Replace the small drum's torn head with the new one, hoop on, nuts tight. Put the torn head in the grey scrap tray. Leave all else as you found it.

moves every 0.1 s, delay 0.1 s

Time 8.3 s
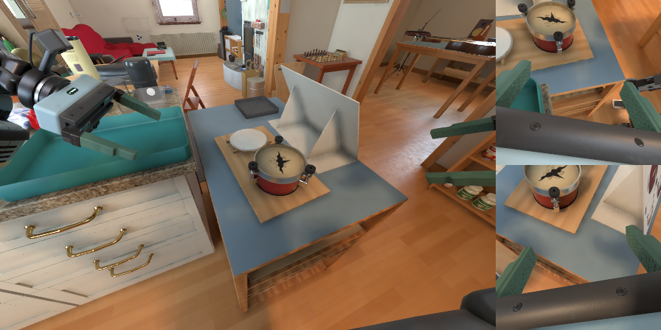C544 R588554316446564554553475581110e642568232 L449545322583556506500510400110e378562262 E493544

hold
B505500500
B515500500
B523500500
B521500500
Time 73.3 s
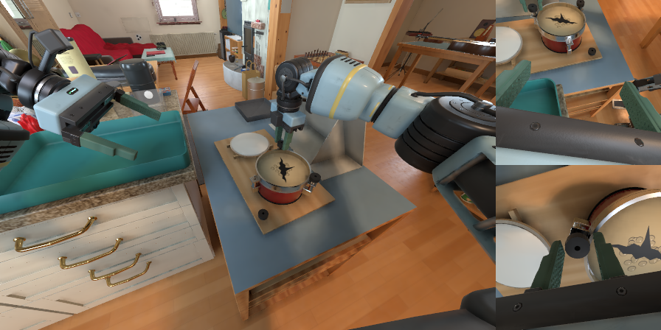C544 R525587366500600500534500406037e575537307 L449545322583556506500510400110e378562262 E493544

R500500500499557501500
R500500500500553500463
R500500500500533500500
hold
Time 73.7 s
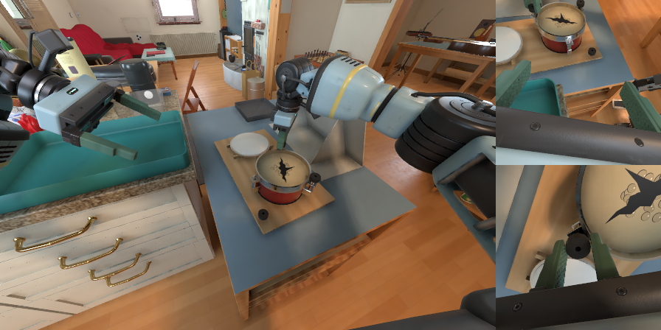C544 R525587366500600500456500410027e575537307 L449545322583556506500510400110e378562262 E493544

hold
R500500499500496500500
R500500499500476500500
R500500499500454500500
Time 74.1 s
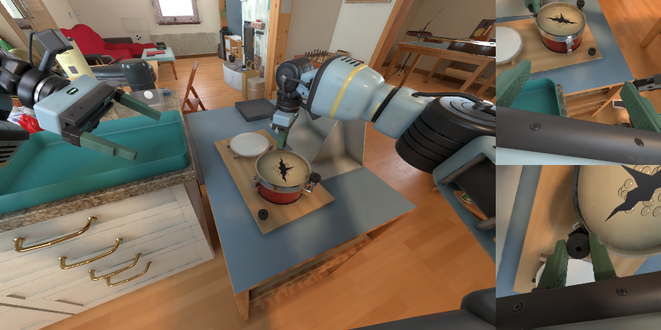C544 R525587366500600500459500409026e575537306 L449545322583556506500510400110e378562262 E493544

R499500499500444500500
R499500499500442500500
R499500499500441500500
R500500499500441500500
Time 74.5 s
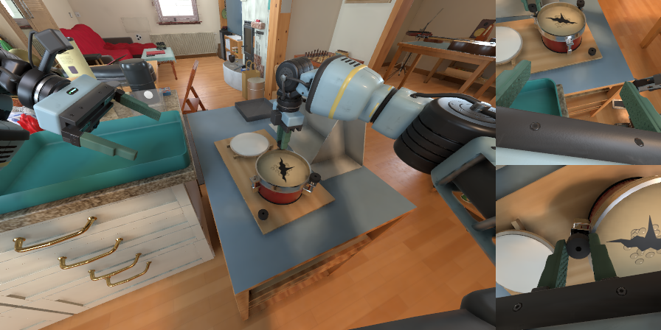C544 R525587366500600500549500413026e574537307 L449545322583556506500510400110e378562262 E493544

R500500499501442500500
R500500498501442500500e502496500
R500500498500442500500
R500500498500442500500
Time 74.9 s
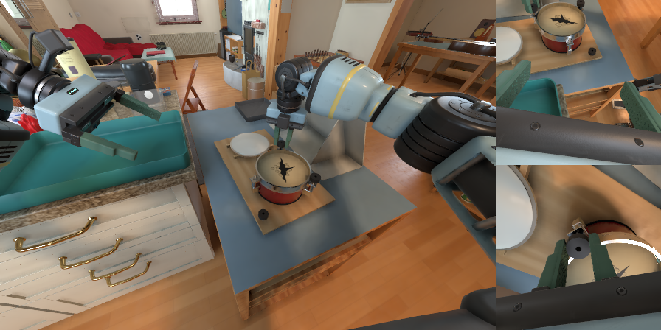C544 R525587366500600500596500472026e575537306 L449546322583556506500510400110e378563262 E493544

R500500498500442500500
R500500498500442500500
R500500498500442500500
R500500498500442500500
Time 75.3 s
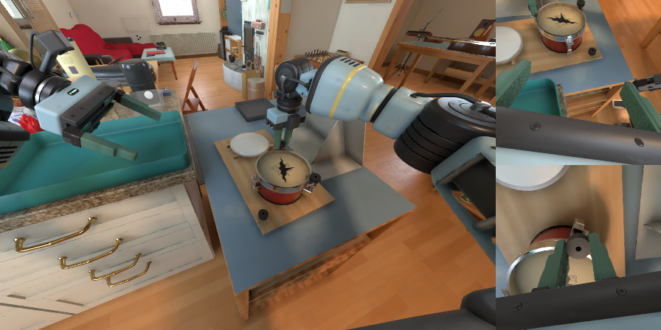C544 R525587366500600500583500555026e575537306 L449546322583556506500510400110e378562262 E493544

R500500499500441500500
R500500499500442500500
R500500499500442500500
R500500499500443500500
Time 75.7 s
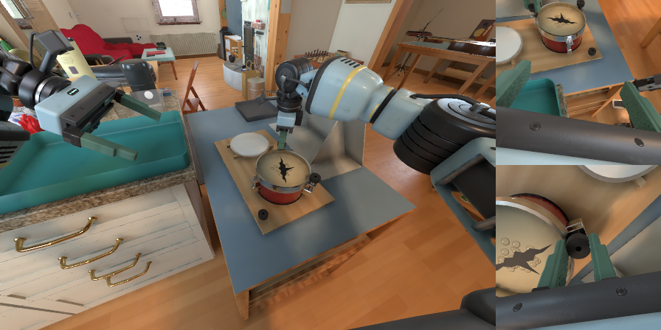C544 R525587366500600500510500600026e575538307 L449546322583556506500510400110e378563262 E493544

R500500500500443500500
R500499500500442500500
R500499500501443500500
R500500500501443500500
